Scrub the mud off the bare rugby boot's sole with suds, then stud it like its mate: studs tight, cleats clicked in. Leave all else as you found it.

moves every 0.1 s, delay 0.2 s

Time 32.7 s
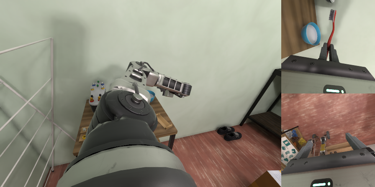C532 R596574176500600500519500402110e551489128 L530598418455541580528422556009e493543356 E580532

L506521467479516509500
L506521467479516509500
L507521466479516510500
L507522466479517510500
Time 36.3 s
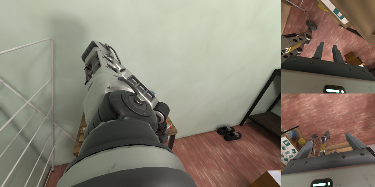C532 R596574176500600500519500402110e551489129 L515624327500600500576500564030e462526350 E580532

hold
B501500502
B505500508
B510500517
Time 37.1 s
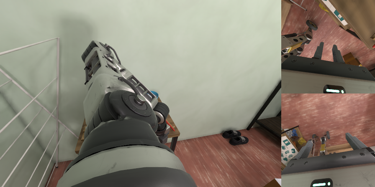C532 R601574183500600500522500403110e555489132 L515624330500600500574500567030e462526351 E580532

R501501501 B534502557
B538502563
B541503568
B543503572
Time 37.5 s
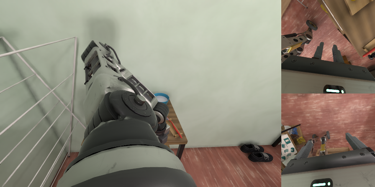C532 R602574183500600500523500403110e560488133 L516624330500600500574500567030e462525350 E580532

B545503575
L499500500 B547503578
B548504580
B548504580
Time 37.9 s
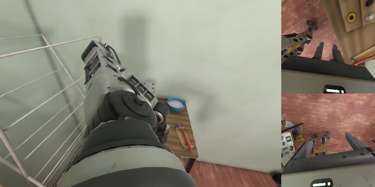C532 R609575190500600500528500404110e564489136 L515625332500600500571500571030e462526351 E580532

B547504580
B546503578
B545503575
B543503572
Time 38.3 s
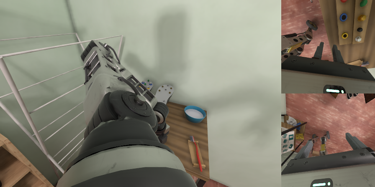C531 R606572188500600500527500404110e561487134 L513622331500600500571501570030e460523349 E580532

B540503567
B537502562
L500500500 B534501556
B529501549
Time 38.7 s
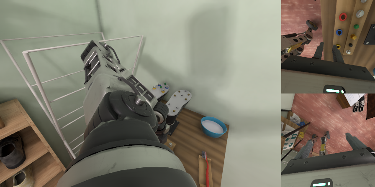C532 R603572188500600500526500403110e558487135 L512622332500600499572501569030e459523351 E580532

B524501541
B520501533
R499499499 L500500500 B515500525
B510500516
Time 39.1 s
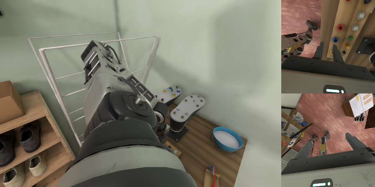C532 R598579176500600500520500402110e554493127 L515629325500600499576501565030e462530347 E580532

B504500507
L500500500
hold
hold
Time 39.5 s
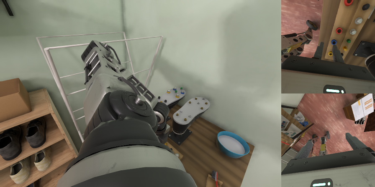C532 R595572174500600500518500402110e549487127 L516623326500600500577501563030e463524349 E580532

R500500500
hold
hold
hold
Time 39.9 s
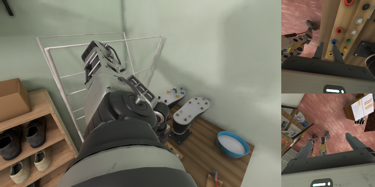C532 R595572174500600500518500402110e550487127 L516623326500600500577501563030e463524349 E580532

E486508
E459522
E432537
E420544
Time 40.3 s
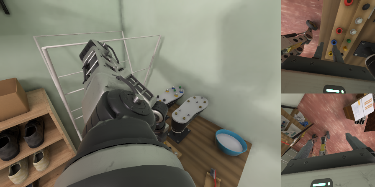C533 R595572176500600500519500402110e551487128 L515622326500600500577501564030e462524349 E574535

E431538
hold
hold
hold
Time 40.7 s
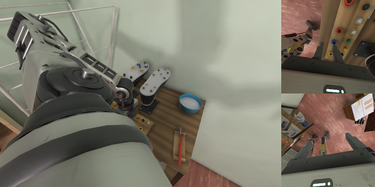C543 R607572209500600500546500411110e578486150 L487622330500600499555501583030e430523337 E559543

hold
hold
hold
hold
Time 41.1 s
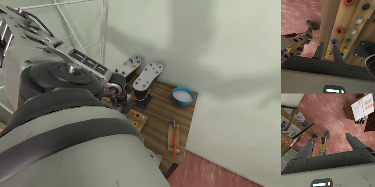C544 R606571216500600500552500415110e581486155 L478622328500600499549501587030e421523331 E558544

L504501511
L508503519501501500500
L506502514
hold
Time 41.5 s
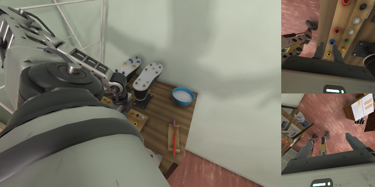C544 R606571216500600500552500415110e581486155 L480622333500600500550500587030e422524333 E558544

L500500500500500499500
hold
hold
L500500500
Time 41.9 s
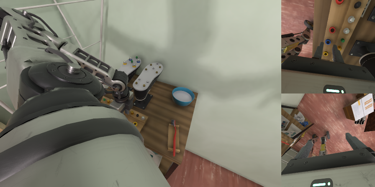C544 R606571216500600500552500415110e581486155 L480622334501600500550500587030e422524333 E558544

hold
hold
L500511500
L500522500500500501500
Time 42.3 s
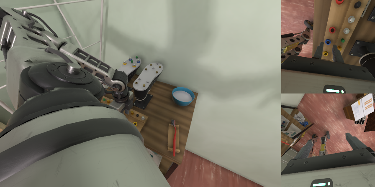C544 R606571216500600500552500415110e581486155 L480623334501600500550499587030e422524333 E558544

L500520500
L500513500
L500506500
L500502500
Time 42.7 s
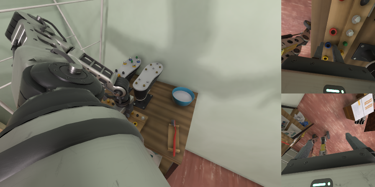C544 R606571215500600500552500415110e581486155 L480631334500600500550500587030e426528336 E558544

hold
L500500500500500500470
hold
hold
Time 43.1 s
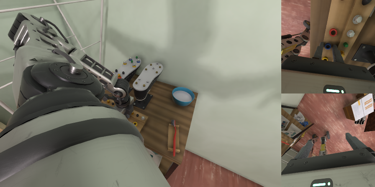C544 R606571216500600500552500415110e581486155 L480631334500600500550500587021e426528337 E558544

hold
hold
hold
L500494500
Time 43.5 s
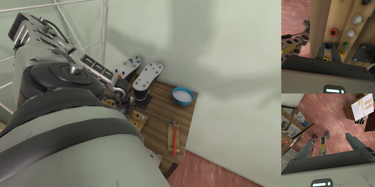C544 R606571216500600500552500415110e581486155 L480631334500600500550500587021e426528337 E558544

L500486500
L501472501
L502460503
L505453507e483490482
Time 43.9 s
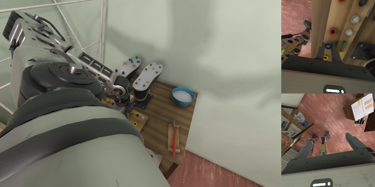C544 R606571216500600500552500415110e581486155 L481624334500600500550500587021e423525334 E558544

L509451512
L513454519
L517458525
L522464531
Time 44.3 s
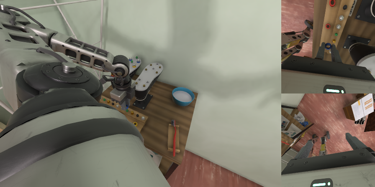C544 R606572216500600500552500415110e581486155 L485601341500600500550500587021e418522328 E558544

L525470536
L528477540
L529482541
L530488542
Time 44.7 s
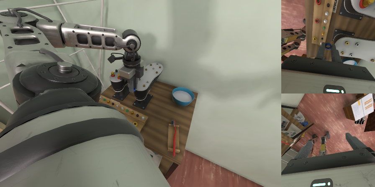C544 R606572216500600500552500415110e581486155 L495590354500600500550500587021e426527336 E558544

L530492543
L531496544501499500500
L531498544
L530500544
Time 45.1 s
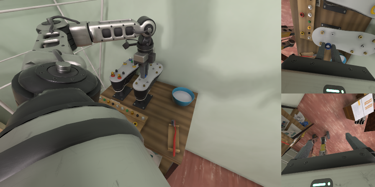C544 R606572216500600500552500415110e581486155 L510586375500600499549501587021e442534346 E558544

L530500544
L531501544e551505510
L530501543e555500507
L525503537
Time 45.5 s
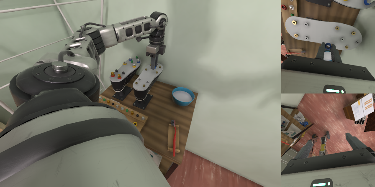C544 R606572216500600500552500415110e581486155 L524586394500600499549501587021e463539352 E558544

L518505528
L509504516
L503502506501500500500
hold
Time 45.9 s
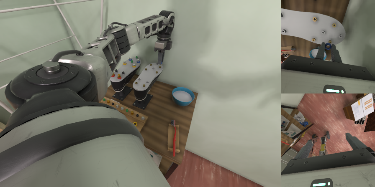C544 R606572216500600500552500415110e581486155 L531587403500600500549501587021e481538352 E558544

hold
hold
hold
hold
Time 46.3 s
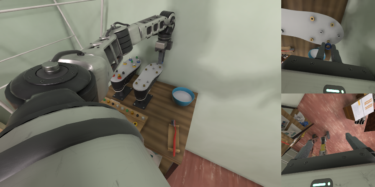C544 R606572216500600500552500415110e581486155 L531587404500600500549500587021e481538352 E558544

L499507501
L499513501
L500515500
L500513500
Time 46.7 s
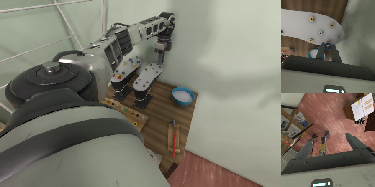C544 R606572216500600500552500415110e581486155 L531591404500600500549500587021e481539352 E558544

L500510500
L500507500
L500505500
L500503500
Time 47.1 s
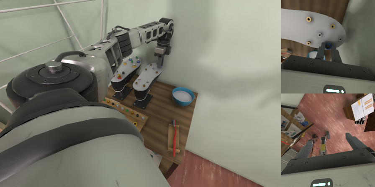C544 R606572216500600500552500415110e581486155 L531595404500600500549500587021e481541351 E558544

hold
hold
hold
L500500500500500500510
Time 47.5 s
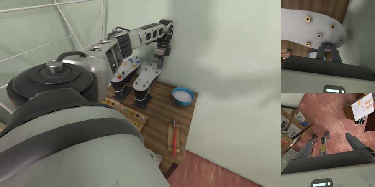C544 R606572216500600500552500415110e581486155 L531595404500600500549500587021e481541351 E558544

L500500500500500500509
hold
hold
L500497500
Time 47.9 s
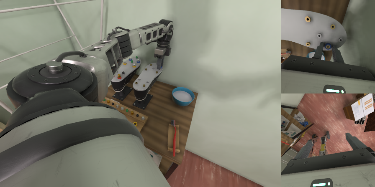C544 R606572216500600500552500415110e581486155 L531595404500600500549500587030e481541351 E558544

L500491500
L497483498500503500500
L492475495500509500500
L480476490500514500500
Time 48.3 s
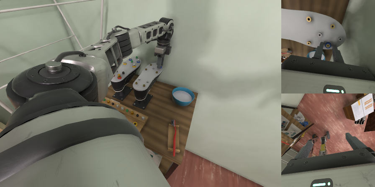C544 R606572216500600500552500415110e581486155 L530590403500600500553500585030e480540352 E558544

L467486482500517500500
L457495476500518500500
L455499474499519500500
L455500474499519500500
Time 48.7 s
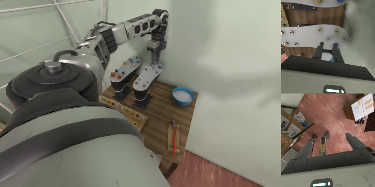C544 R606572216500600500552500415110e581486155 L517585397500600501570500571030e461538351 E558544

L456500474499518500500
L455500474499518500500
L455501474499519500500
L455501474499519500500
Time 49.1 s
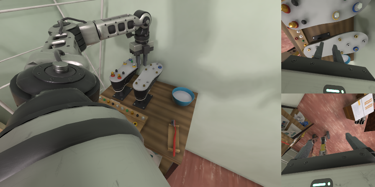C544 R606572216500600500552500415110e581486155 L497584385500600501587500549030e438532344 E558544

L455500474500518500500e461484469
L455500475500518500500e464486466
L456501475499518500500e467487464
L456504475499518500500e470489462
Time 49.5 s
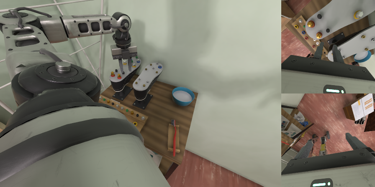C544 R606571216500600500552500415110e581486155 L477584374500600501598500522030e420525330 E558544

L457507475499519500500
L458513476500519500500
L460520477500518500500
L467530482500518501500
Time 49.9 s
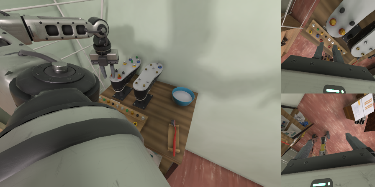C544 R606571216500600500552500415110e581486155 L458588363501600500600499494030e407520313 E558544

L478540488500519501500e495505490
L488547493500517500500e500510503
L495549498500512500500e504510513
L499546500500507500500e508510520
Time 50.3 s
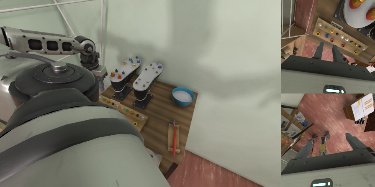C544 R606571216500600500552500415110e581486155 L447605358500600500594500467030e404521307 E558544

L500540500e507510517
L500528500
L500512500
hold
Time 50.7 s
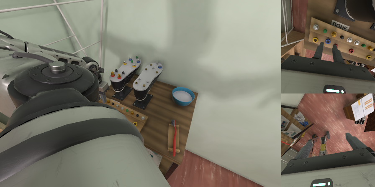C544 R606571216500600500552500415110e581487155 L447622357500600500592500461030e407525314 E558544

hold
hold
hold
hold
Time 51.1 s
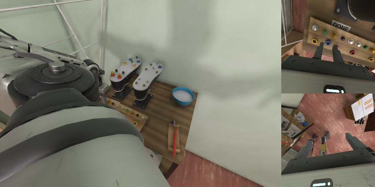C544 R606571216500600500552500415110e581486155 L447622357500600500592500461030e407525314 E558544

hold
L500511500
L500521500
L501520501
